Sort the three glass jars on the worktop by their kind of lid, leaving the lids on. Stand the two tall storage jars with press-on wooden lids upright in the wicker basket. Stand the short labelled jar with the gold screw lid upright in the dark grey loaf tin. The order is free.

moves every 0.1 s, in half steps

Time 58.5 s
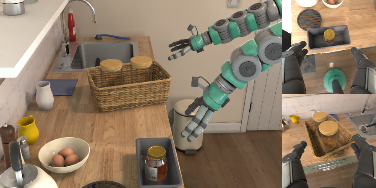C527 R538624609411544511513500599119t500431645i512567647m488567646e656565599 L538627465443582508514500599115t500567646i512434646m488434646e635546452

hold
hold
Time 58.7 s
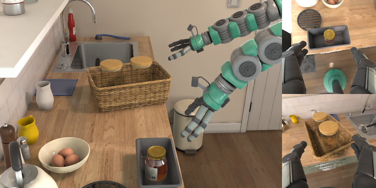C527 R538624609411544511513500599119t500431645i512567647m488567646e656565599 L538627465443582508514500599115t500567646i512434646m488434646e635546452

done
